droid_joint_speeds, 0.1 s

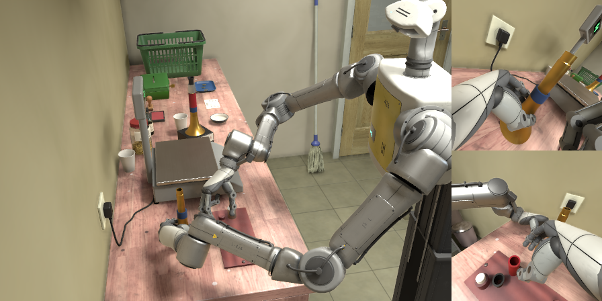R joints 50 38 -67 111 40 -51 69, 592 39 111, -18 39 -90, 90 43 0, 50, tips 13 17 134, 26 84 135, 7 84 135, -11 44 71. L joints 37 23 -28 74 87 -43 18, 723 28 65, -21 -87 -45, -97 23 0, 29, tips 14 -24 134, 25 -67 136, 7 -71 135, -11 -69 131. Torso joints 872. Base. Camera 526 1115 941, 4 -87 -49, -100 -2 -4

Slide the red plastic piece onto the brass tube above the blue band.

[-0.02, -0.01, -0.01, -0.01, -0.03, 0.01, 0.00, 0.52, 0.000, 0.000, 0.000, 0.000, 0.000, 0.000, 0.000, 0.000, 0.000, 0.000, 0.000, 0.000, 0.00, 0.00, 0.00, 0.00, 0.00, 0.00, 0.00, 0.87, 0.000, 0.000, 0.000, 0.000, 0.000, 0.000, 0.000, 0.000, 0.000, 0.000, 0.000, 0.000, 0.000, 0.000, 0.000, 0.00]
